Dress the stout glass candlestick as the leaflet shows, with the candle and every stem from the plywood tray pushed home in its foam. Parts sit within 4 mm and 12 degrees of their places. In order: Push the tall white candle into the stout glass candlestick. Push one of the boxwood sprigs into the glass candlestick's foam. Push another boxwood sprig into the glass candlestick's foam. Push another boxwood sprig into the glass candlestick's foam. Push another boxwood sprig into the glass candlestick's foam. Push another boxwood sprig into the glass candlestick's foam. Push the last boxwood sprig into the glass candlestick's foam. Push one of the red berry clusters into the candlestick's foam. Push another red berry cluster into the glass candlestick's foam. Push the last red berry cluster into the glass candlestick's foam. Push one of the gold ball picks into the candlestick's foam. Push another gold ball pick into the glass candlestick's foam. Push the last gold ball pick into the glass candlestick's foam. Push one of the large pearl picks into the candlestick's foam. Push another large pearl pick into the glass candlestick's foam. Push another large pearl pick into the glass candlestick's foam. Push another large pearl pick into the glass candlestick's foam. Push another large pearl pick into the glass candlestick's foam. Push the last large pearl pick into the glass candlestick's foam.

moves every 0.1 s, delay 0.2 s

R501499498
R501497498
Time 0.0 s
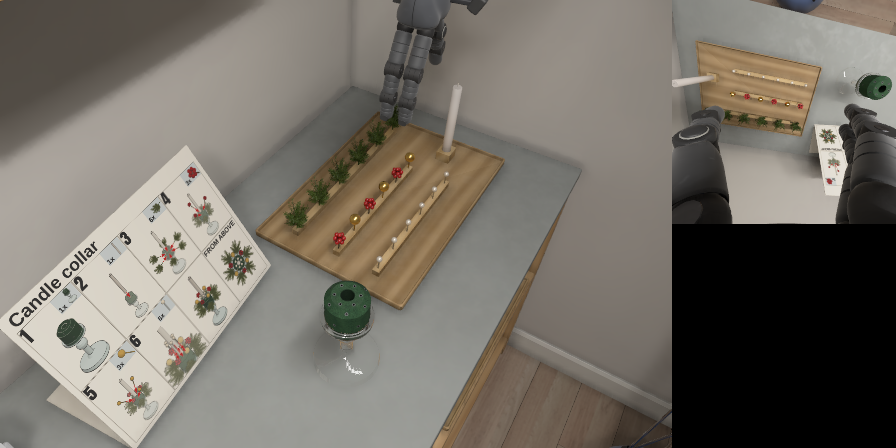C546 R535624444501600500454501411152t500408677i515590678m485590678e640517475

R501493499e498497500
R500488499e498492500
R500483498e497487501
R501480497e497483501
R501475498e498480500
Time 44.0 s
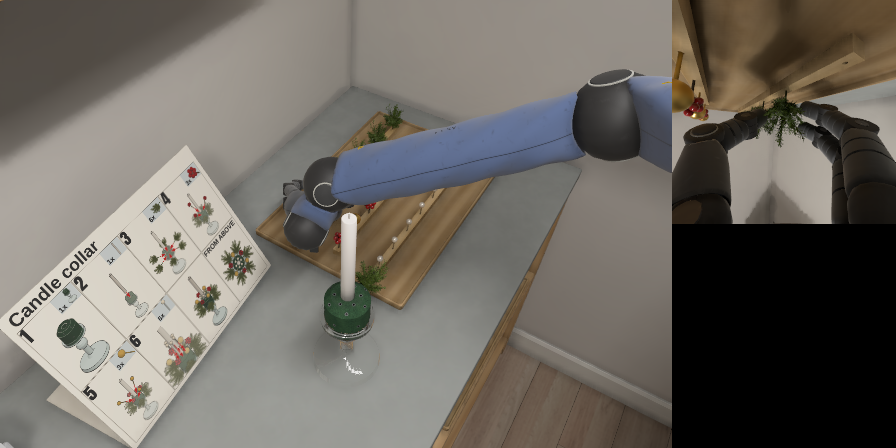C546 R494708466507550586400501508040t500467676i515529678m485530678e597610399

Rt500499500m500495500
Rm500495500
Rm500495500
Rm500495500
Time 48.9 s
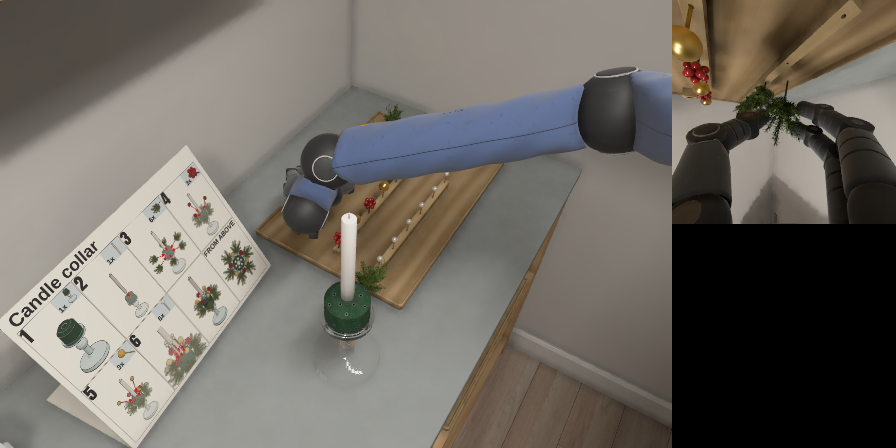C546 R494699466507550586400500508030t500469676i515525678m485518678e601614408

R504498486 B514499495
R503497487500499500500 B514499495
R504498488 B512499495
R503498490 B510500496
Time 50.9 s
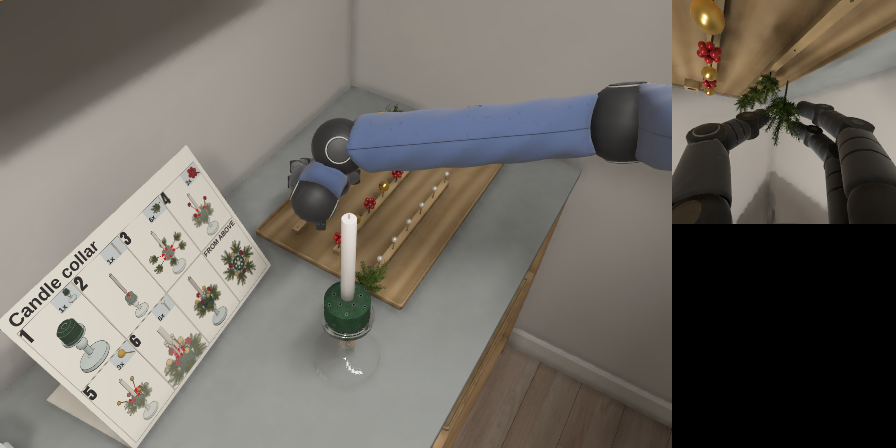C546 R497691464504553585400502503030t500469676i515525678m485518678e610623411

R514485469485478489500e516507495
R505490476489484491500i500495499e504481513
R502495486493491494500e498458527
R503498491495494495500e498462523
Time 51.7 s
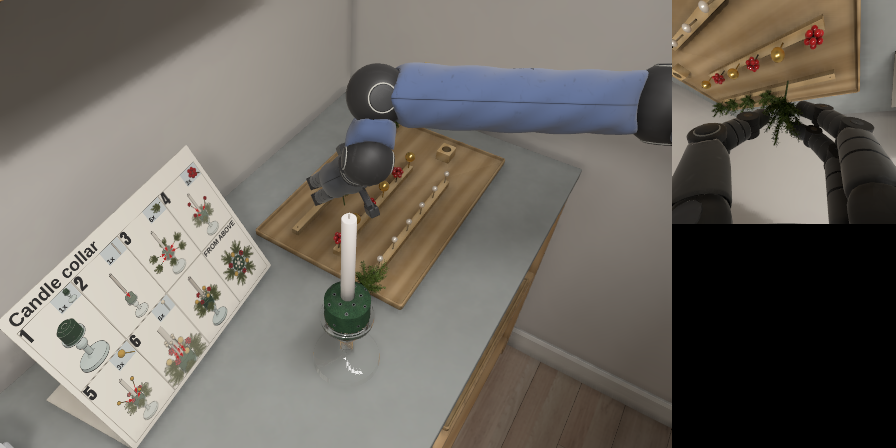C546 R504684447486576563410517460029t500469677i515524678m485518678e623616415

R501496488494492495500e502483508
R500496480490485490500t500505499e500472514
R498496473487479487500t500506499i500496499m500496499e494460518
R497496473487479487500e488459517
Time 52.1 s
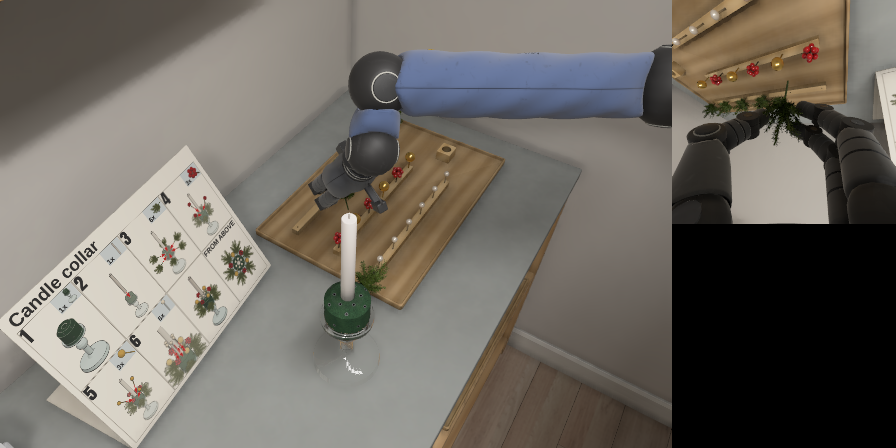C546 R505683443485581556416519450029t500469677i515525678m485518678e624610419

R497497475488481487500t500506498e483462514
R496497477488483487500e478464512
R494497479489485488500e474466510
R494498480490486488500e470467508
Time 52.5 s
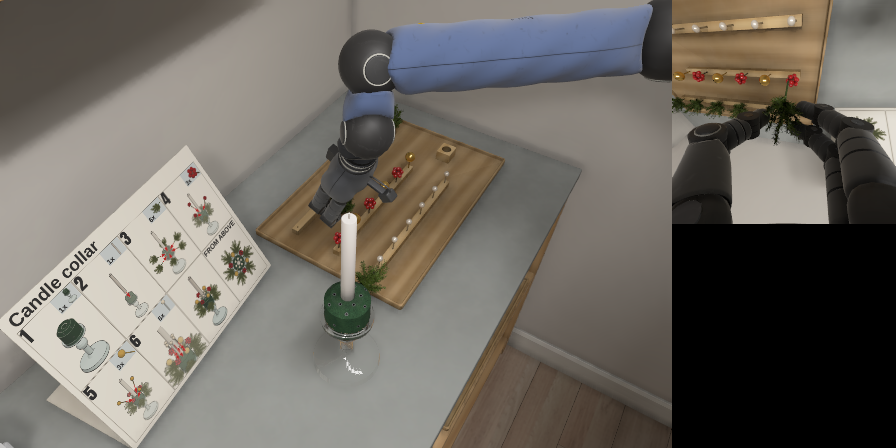C546 R504683432487592537438522425029t500470677i515525678m485518678e619594425

R494498480491486488500e466469505
R492498480491486488500e462468503
R491499479491487487500e455468500
R490499478491487486500e450467497
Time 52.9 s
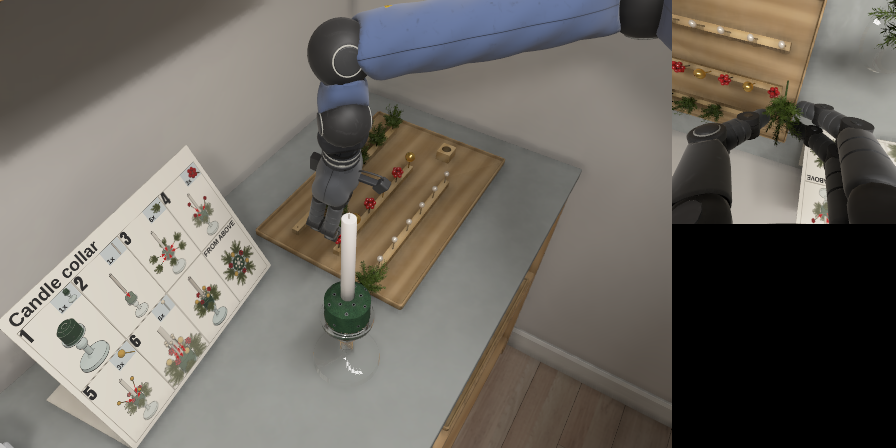C546 R502683424497598522459519411029t500470676i515525678m485518678e607580429

R489499475490487485500e444465493
R486499473489486483500e433466486
R484500471489487482500e424467478
R483500472490490483500e423471472
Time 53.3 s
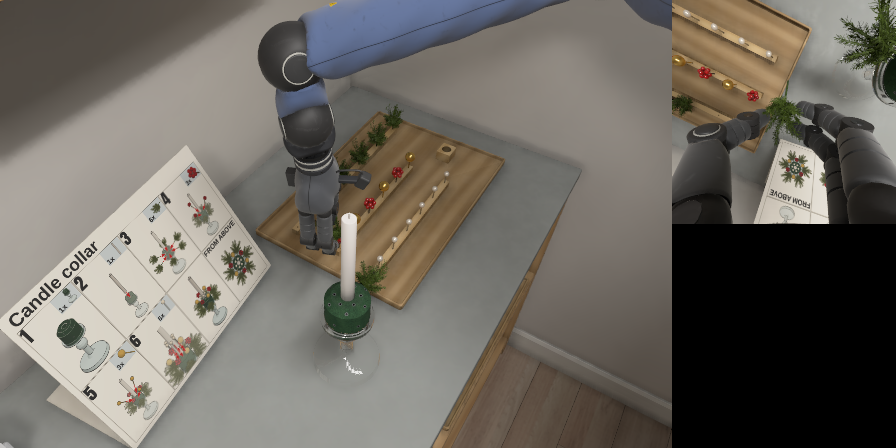C546 R498683415513599509481512403029t500470676i515525678m485518678e586565429

R483500473492492485500e427477468
R484500473492493486500e430483464
R483500472492494487500t500504499e432489460
R481500472493496488500t500505499e434494456
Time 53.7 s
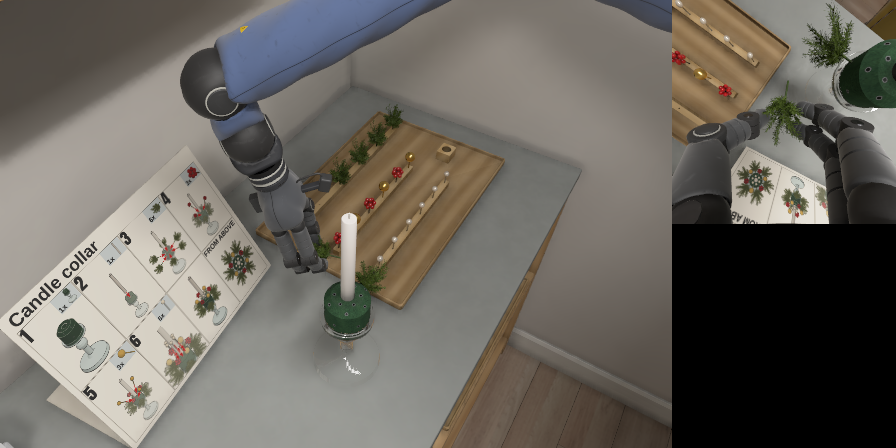C546 R492684404536593498498499400029t500470676i515525678m485518678e556552419

R480501471494497488500e435499450
R479501470495498490500t500504499i500497499m500497499e441502449
R478501469496500492500e447504449
R479499470497500495500e456499453
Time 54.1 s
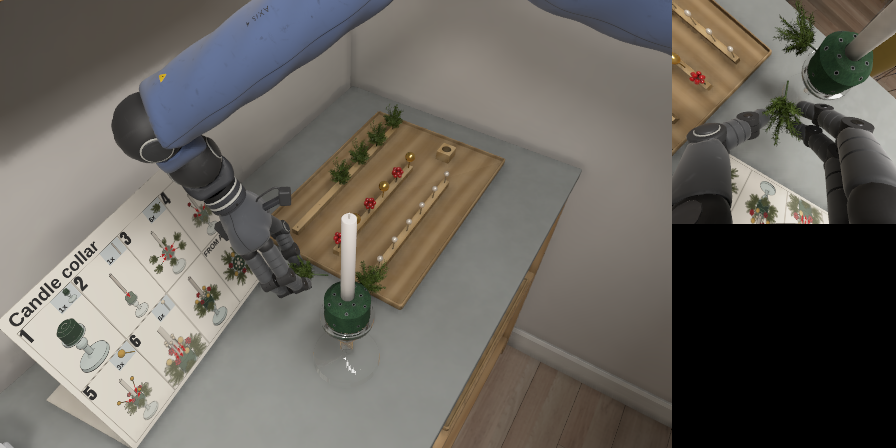C546 R484684392552585491503487401029t500470677i515525678m485518678e528547401

R484502471e467497462
R492499480e483495478
R500498488t500505499i500496499m500496499
hold
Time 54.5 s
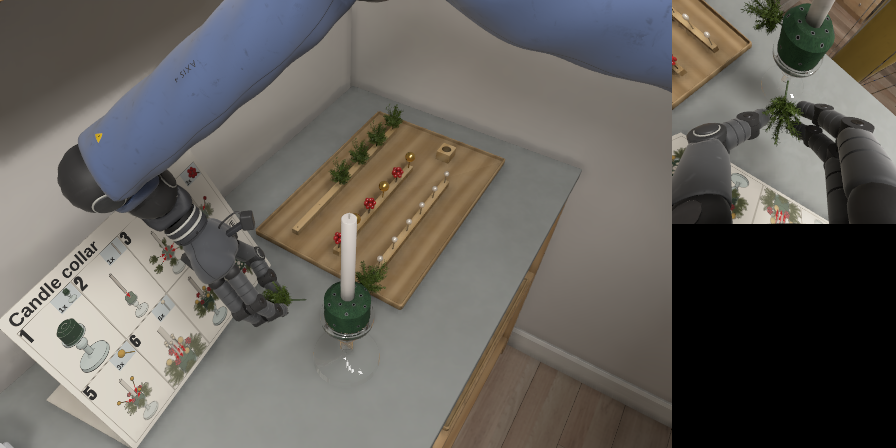C546 R475685380559580487502482402029t500469677i515525678m485518678e511546383

R502497498
Rt500504499i500497499m500497499
hold
hold
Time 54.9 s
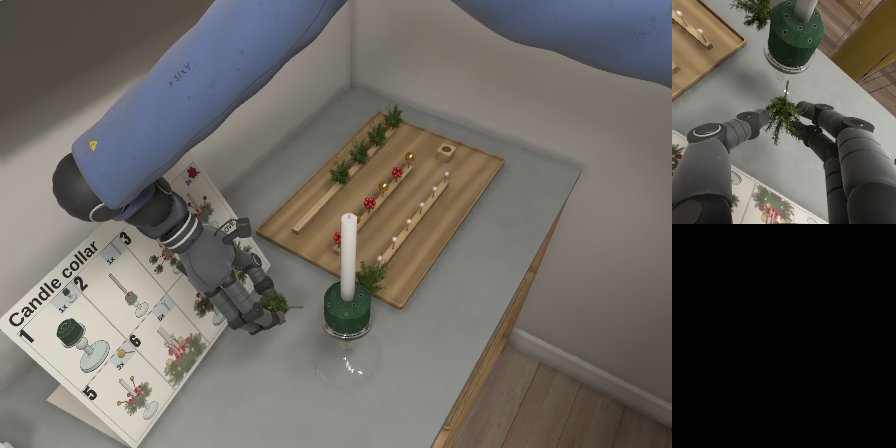C546 R474685377559580487503482402029t500470677i515525678m485518678e510544383

R503498499
R506498500500501502500
R510497501500501503500
R513495500500501505500
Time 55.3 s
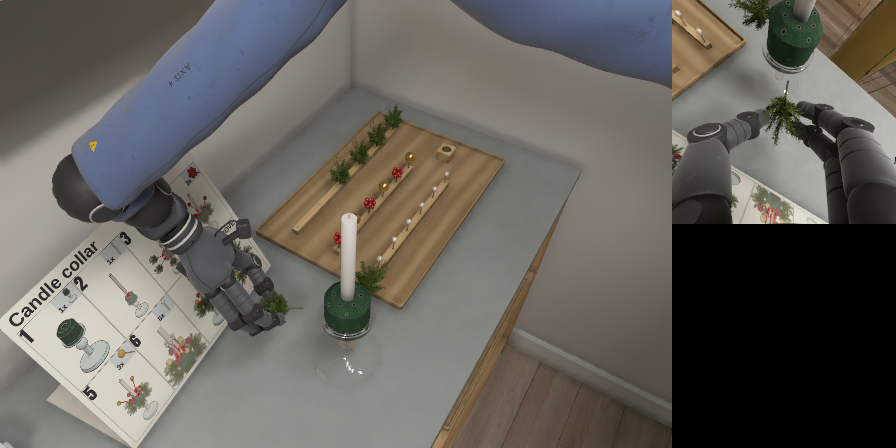C546 R475685377559580487503483402029t500469677i515525678m485518678e510544383

R513495499501501505500
R512495499501501504500
R510497497
R509497498
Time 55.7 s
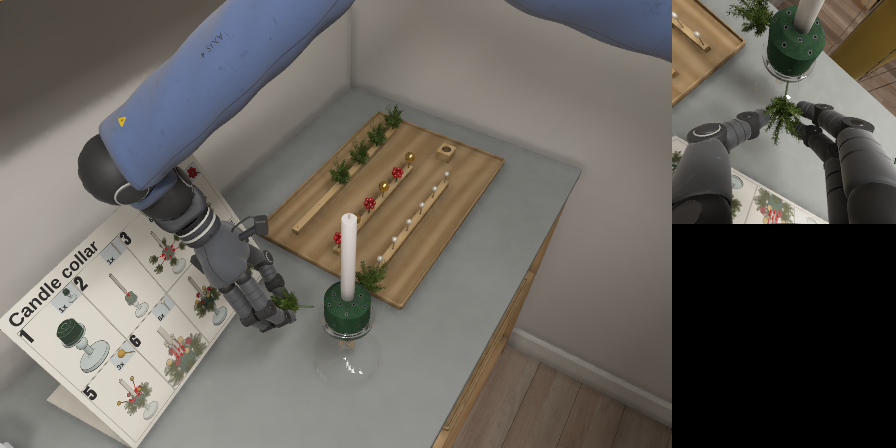C546 R479684378554583487502484401029t500469677i515525678m485518678e519540392

R509498498
R509499498
R509499498
R508498498
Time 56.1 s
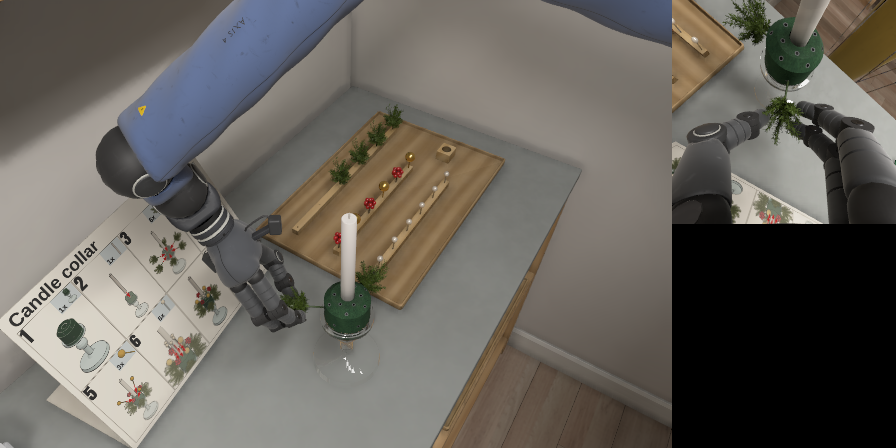C546 R483684377552584487502484401029t500469677i515525678m485518678e523539396

R506498498
hold
hold
Rt500505499i500496499m500496499
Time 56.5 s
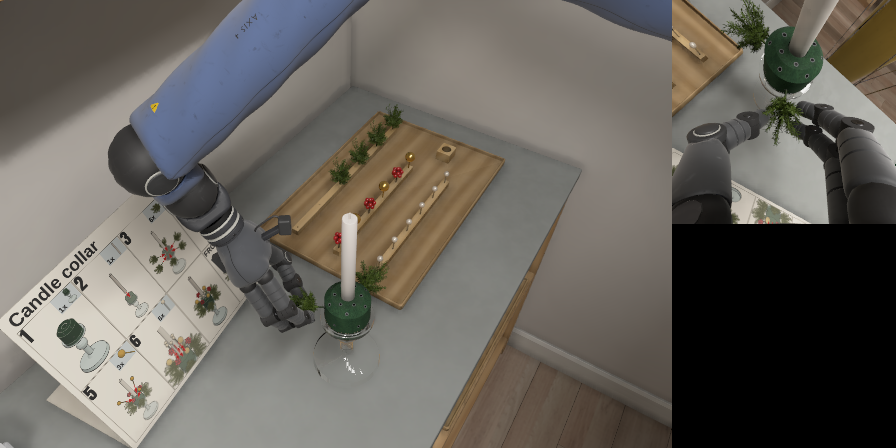C546 R486684377552584487502484401029t500469677i515525678m485518678e526538398

Rt500504499i500497499m500497499
Rt500501500i500499500m500499500
Rt500499500i500501500m500501500
R500498499t500498500i500503500m500503500
Rt500496500i500504500m500504500
Rt500495500i500505500m500505500
R500498498t500488500i500512500m500522500
Rt500483500i500518500m500532499
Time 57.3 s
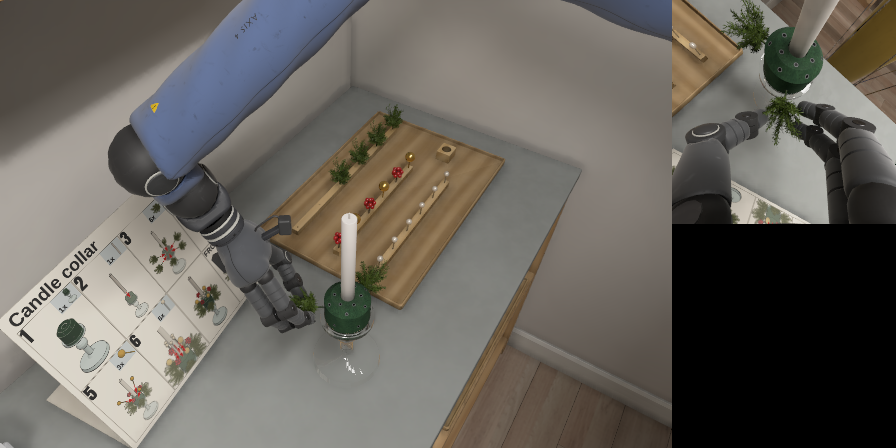C546 R486684377552584487502484401034t500467677i515527678m485520678e525538398

R499497499t500487500
R495489500t500495500m500512500
R490480501m500501500
R487474502501500501500m500497501
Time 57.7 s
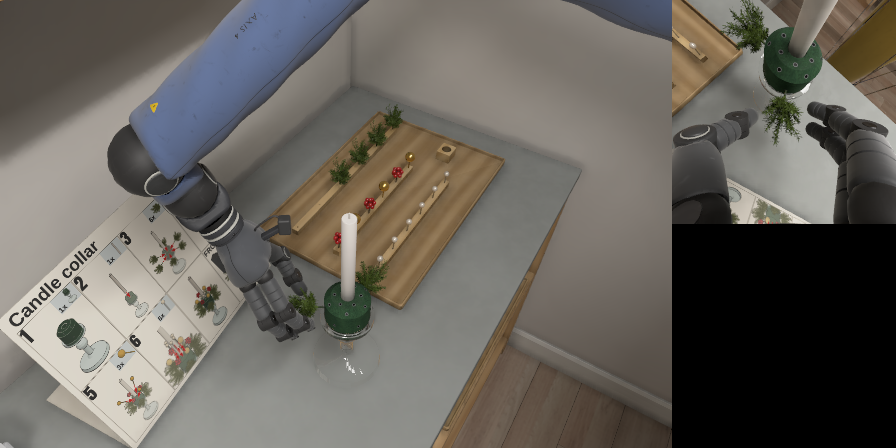C546 R486683377552584487502484401070t500452677i515542678m485547678e525538398

R488473503502501501500m500497500
R495473508503503502500e502482499
R504475515506504502500e511482507
R517479523509507504500e526482519
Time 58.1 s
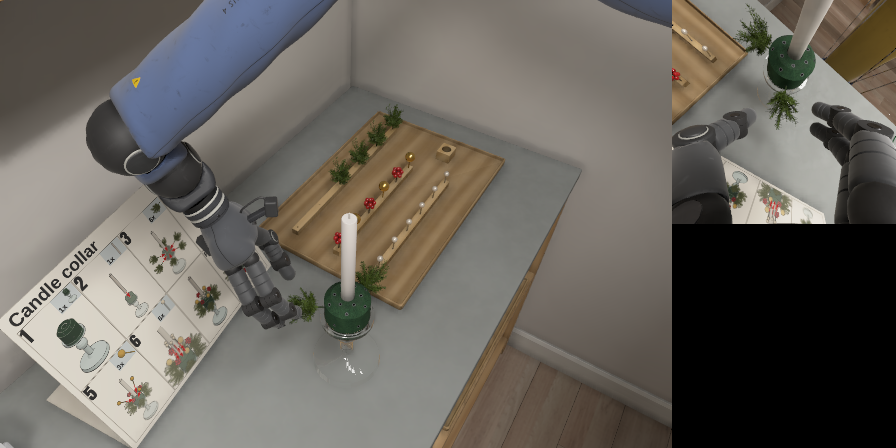C546 R481674379551585488502485401072t500452677i515546678m485548678e525532397

R527483529511509506500
R533488533514512507500
R534491534516514508500
R533495533517515510500e547491527
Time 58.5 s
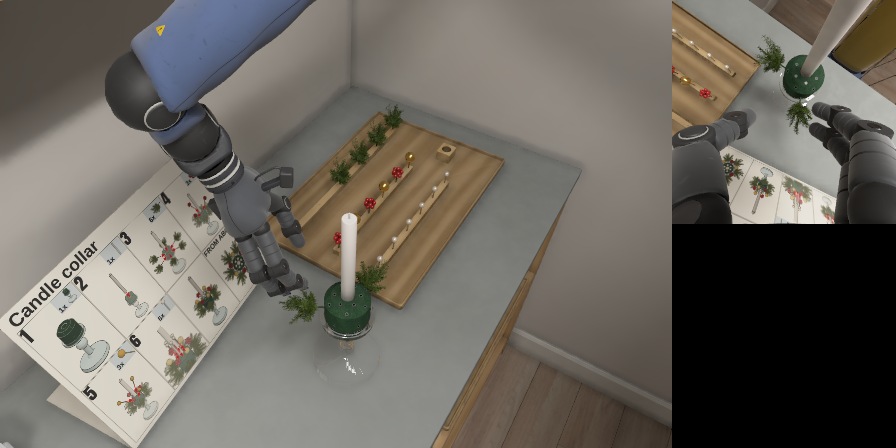C546 R487666389545589494493497400072t500452677i515546678m485547678e537523405

R530498533518516511500e544493523
R527501533518517511500e541497520
R525503533518518512500e538502518
R521505534518519513500e533504515
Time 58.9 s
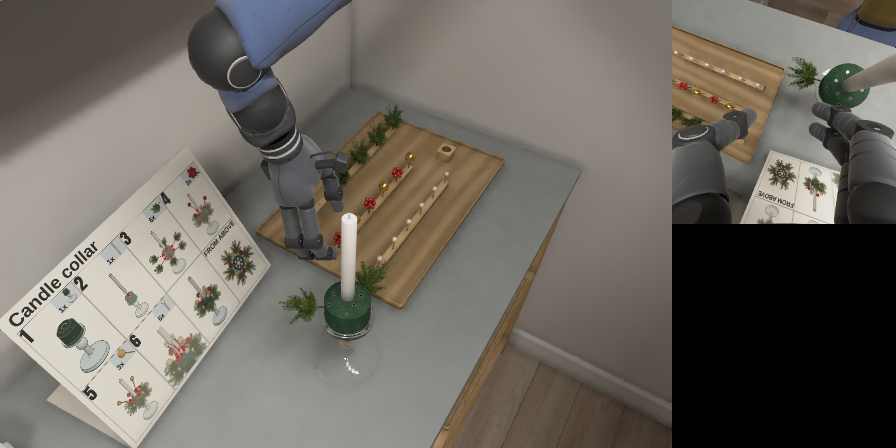C546 R501664404533594509470519407072t500452677i515546678m485547678e558518416

R518508534518519513500e530510514
R513510535518518513500e530526516
R508512536518518514500
R503515536517519515500
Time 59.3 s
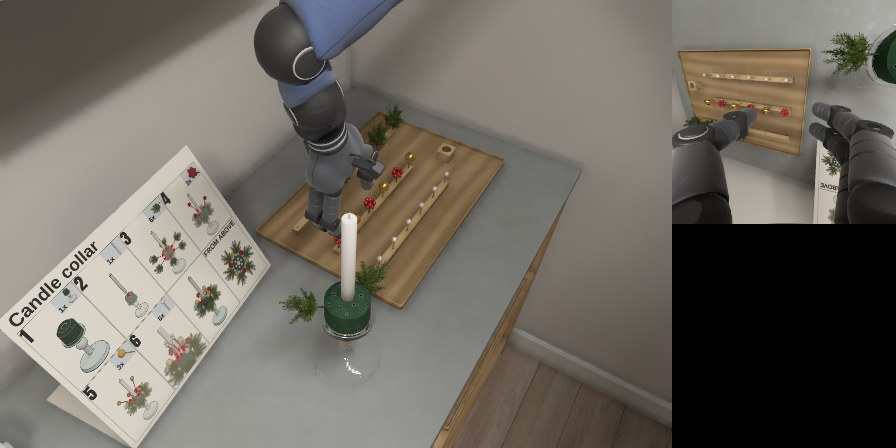C546 R510667420521594526441533426072t500452677i515546678m485547678e573519423

R499517534517518515500
R494518533518518515500
R492520534518517516500e497537503
R491522534517516516500e496542503
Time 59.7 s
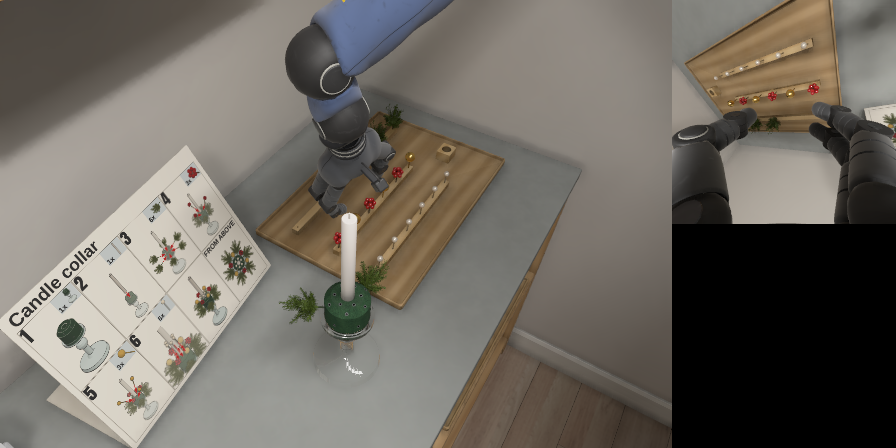C546 R512674436512588545417534455072t500452677i515546678m485547678e580528427

R491525535516516515500e488538498
R490526535516515515500e480534495
R490528535515513515500e483536494
R492527535514510513500e497547497
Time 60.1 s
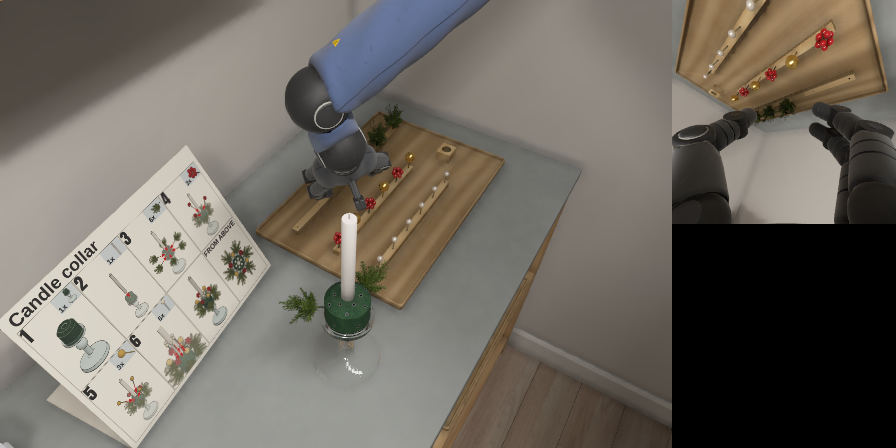C546 R508683452508577563403522485072t500452677i515546678m485547678e576542427

R496526532511508510500e510553500
R501521526508506507500e510540500
R502515518505503505500e503523498
R500506508e500510498
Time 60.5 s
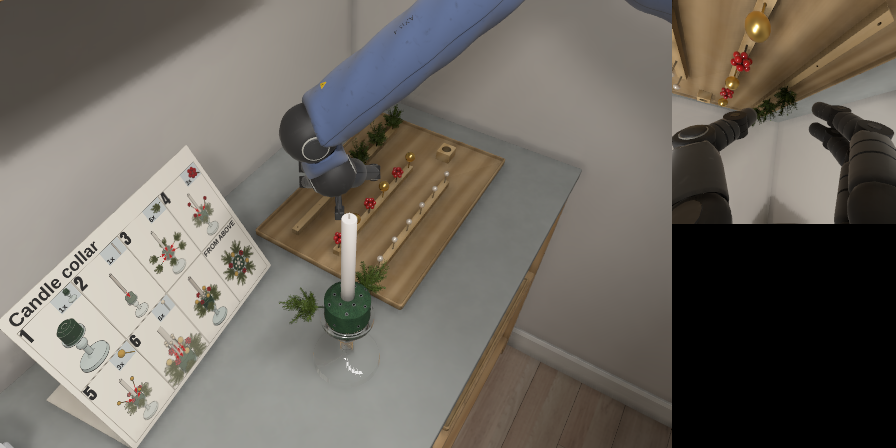C546 R505694468507565576400505505072t500452677i515546678m485547678e574560426

R499501501
hold
hold
R501501502501500500500e502507500
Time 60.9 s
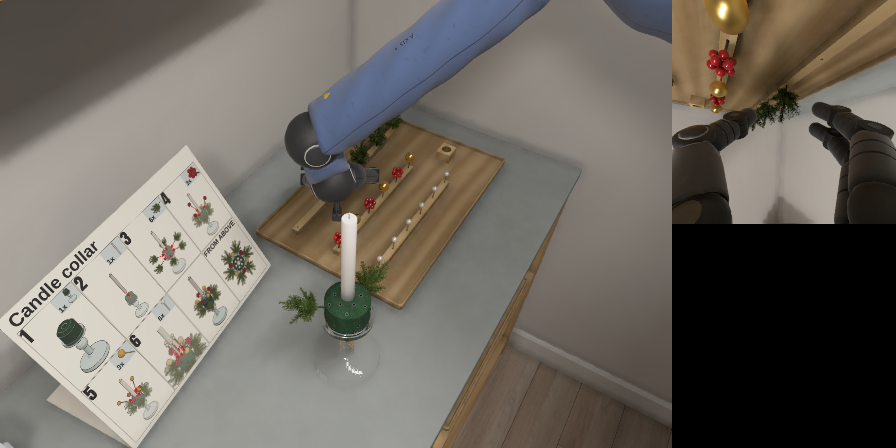C546 R505699473507562578400500508072t500452677i515546678m485547678e575565425

R501504507e506511501
R502509513e510516501
R502512518
R502513518500499501500
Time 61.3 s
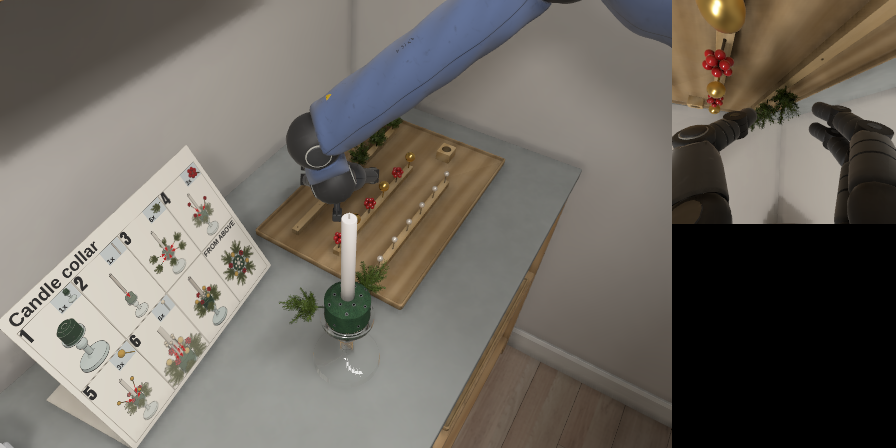C546 R506700475507561579400500508072t500452677i515546678m485547678e576567425

R500510514
R501505509
R501502504
hold
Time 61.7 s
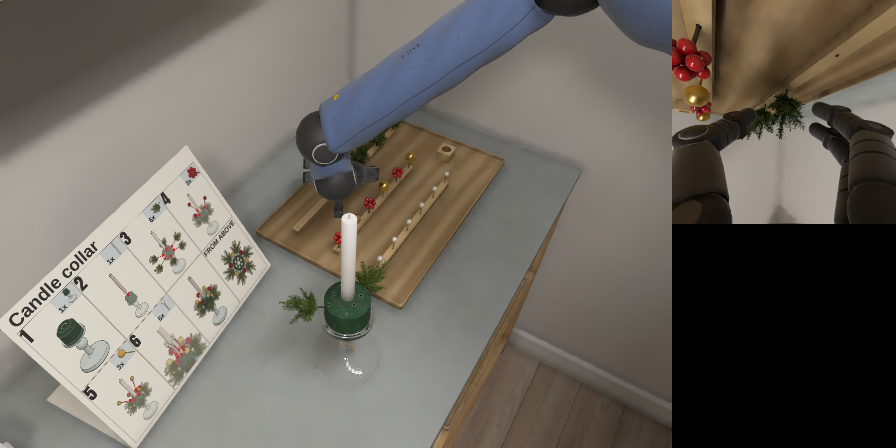C546 R506706483506561579400500508072t500452677i515546678m485547678e578571425

R500499498
hold
hold
Rt500504500i500496500m500496500
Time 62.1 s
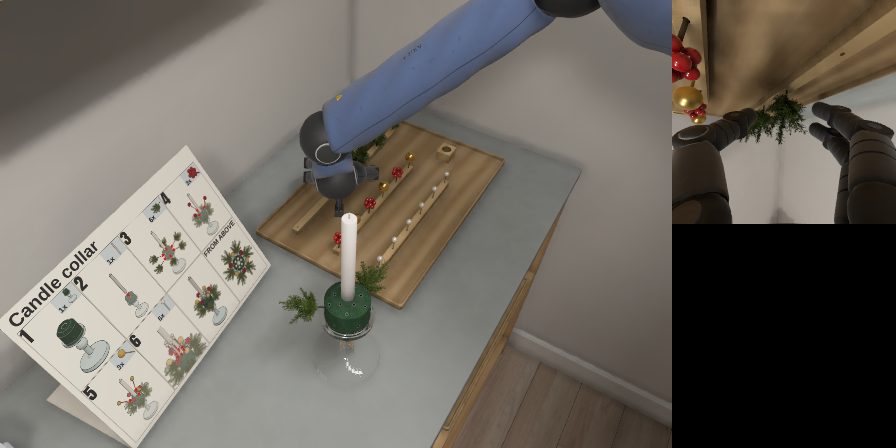C546 R506707484506561579400500507072t500452677i515546678m485547678e579572425

Rt500505500i500495500m500495500
Rt500505500i500495500m500495500
Rt500505500i500495500m500495500
Rt500506500i500495500m500495500
Ri500495500m500495500
Rt500506500i500495500m500495500
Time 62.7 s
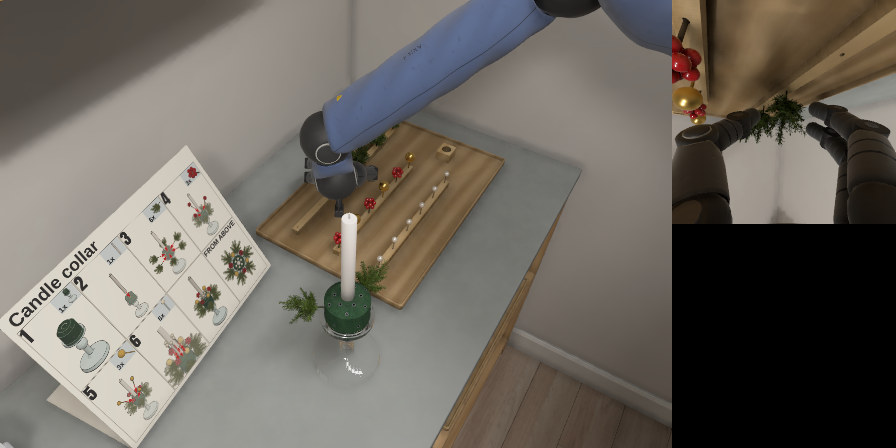C546 R506707484506561579400500507062t500457677i515541678m485542678e579572425

Rt500506500i500495500m500495500
Rt500506500i500495500m500495500
Rt500506500i500495500m500495500
Rt500506500i500495500m500495500
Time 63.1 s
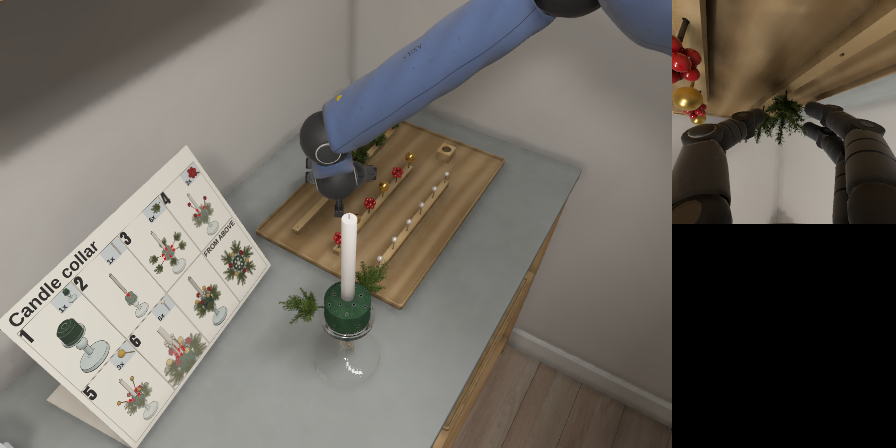C546 R506707484506561579400500507050t500464677i515536678m485536678e579572425

Rt500506500i500495500m500495500
Rt500503500i500495500m500495500
Rt500500499i500500499m500495500
Rt500500499i500500499m500495500
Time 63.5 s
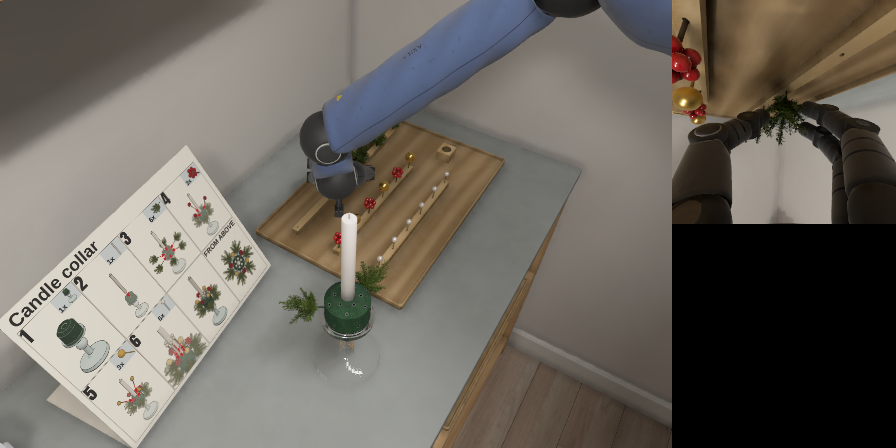C546 R506707484506561579400500507038t500470677i515531678m485530678e579572425

Rm500495500
Rm500495500
Rm500495500
Rt500502499i500499500m500499499
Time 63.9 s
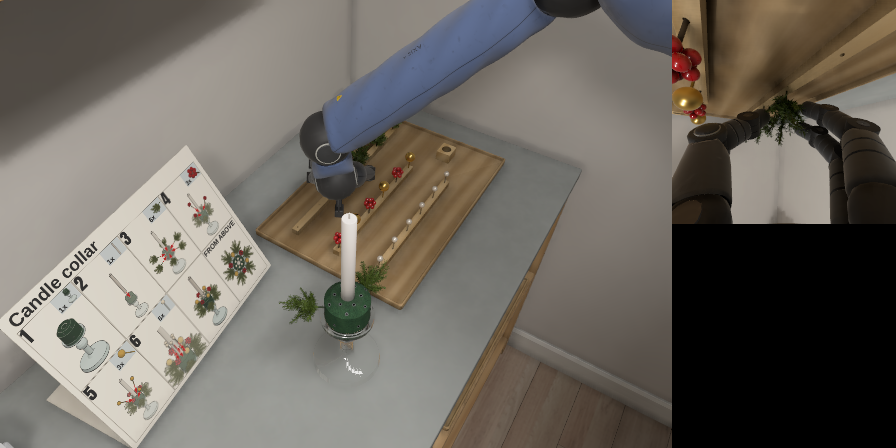C546 R506707484506561579400500507036t500470677i515531678m485525678e579572425

Rt500506499i500497500m500497499
Rt500507498i500496499m500497498
hold
Ri500496499m500495498
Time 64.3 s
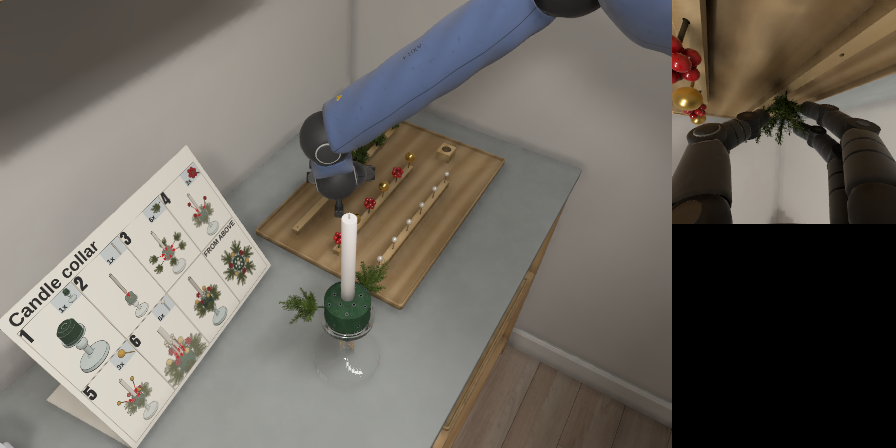C546 R506707484506561579400500507035t500470676i515530678m485523678e579572425

Rm500495499
Rt500504499i500498499m500497499
Rt500505499i500497499
Rm500496499
Rt500506499i500496500
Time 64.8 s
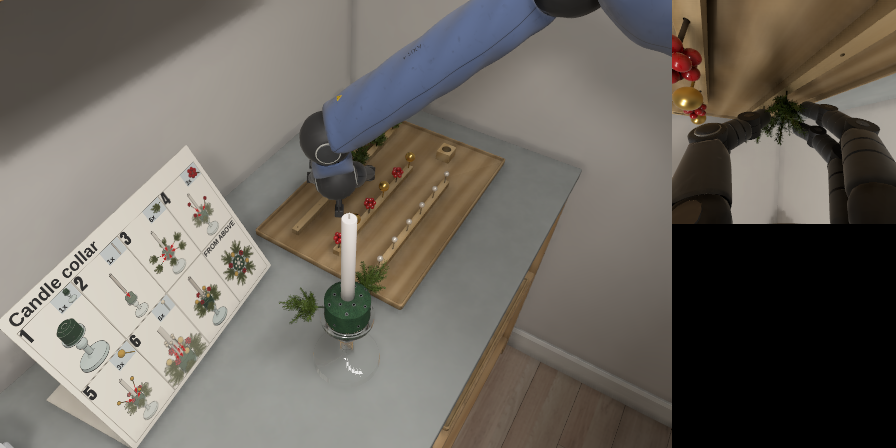C546 R506707484506561579400500507033t500471676i515530678m485523678e579572425

R500497499
hold
Rt500506498
hold
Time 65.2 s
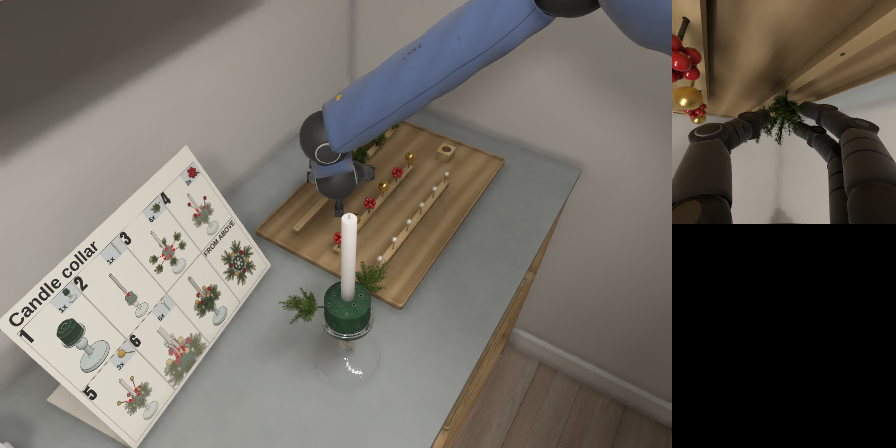C546 R506707484506561579400500507033t500471677i515529678m485523678e579572425

hold
R501496499
R501493498
R500489498
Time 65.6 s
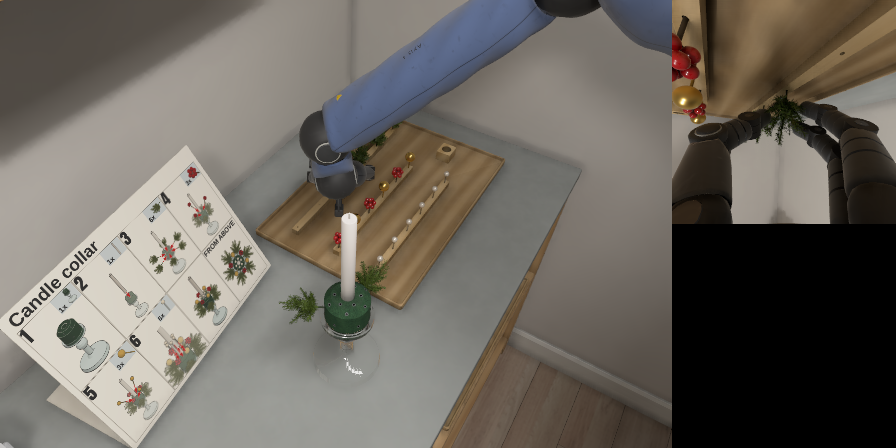C546 R506707484506562579400500507032t500471676i515529678m485523678e579572425

R500486499
R500482499t500505499i500497499
R501480499i500497499e501492501
R501483499i500497499e500492501
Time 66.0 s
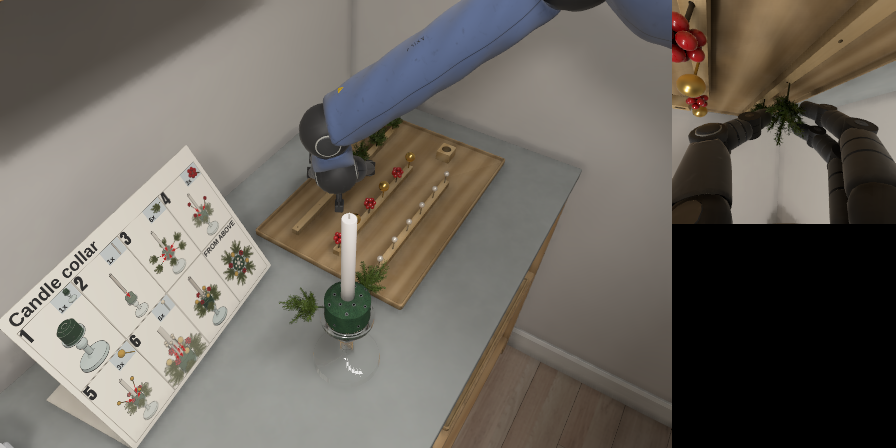C546 R506702484505562579400500507030t500473676i515529678m485522678e581569427

R500488499t500502499i500498499m500498499
R500493499
R501496498
Rm500498500
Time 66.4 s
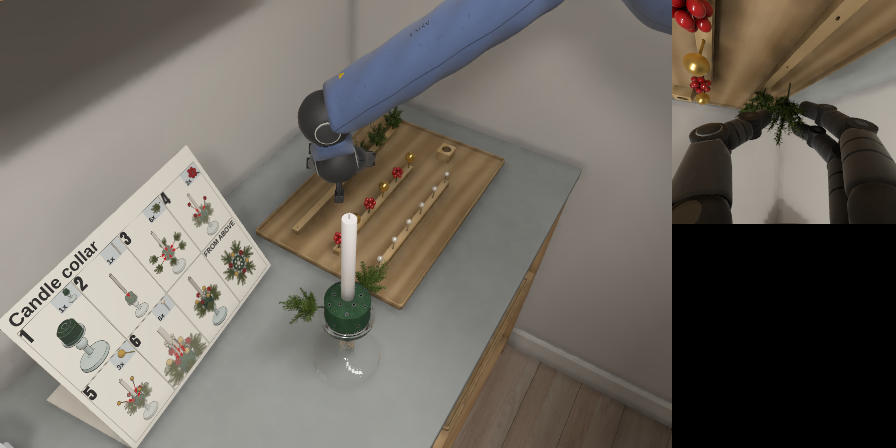C546 R506697484505562579400499507030t500472676i515528678m485522678e582566427

hold
R500497497
R499493493498500499500
R497488488495500498500
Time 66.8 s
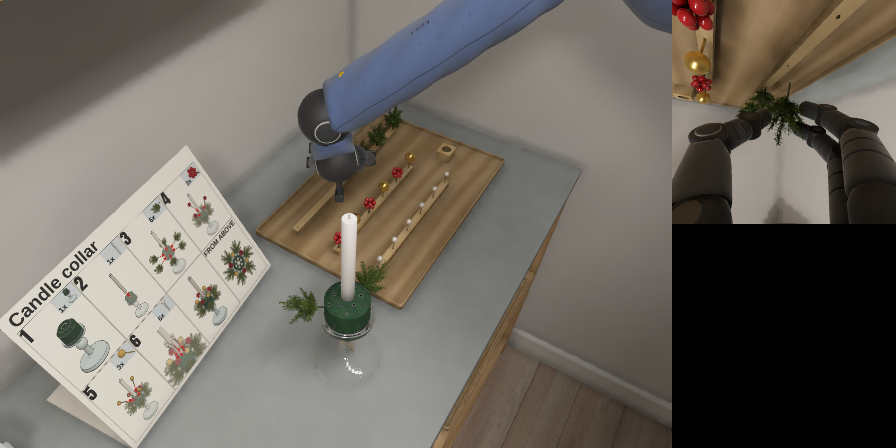C546 R506697484506562579400500507031t500472676i515528678m485522678e582565427

R495484479489499497500
R493482473483498496500
R492481469477496495500t500504499i500497499m500497499e511481505
R491482468473493495500e514482505
